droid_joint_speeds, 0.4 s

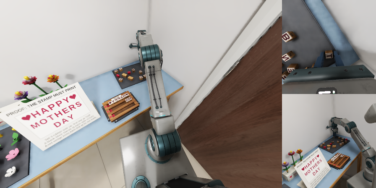R joints 4 50 -9 53 7 74 -85, 733 -94 30, 6 -1 -100, 96 -27 6, 32. Torso joints 326. Camera -4 129 531, 59 -18 -79, -28 -96 0

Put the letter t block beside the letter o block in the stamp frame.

[0.00, -0.01, 0.00, -0.03, 0.00, 0.04, 0.01, 1.00, 0.000]
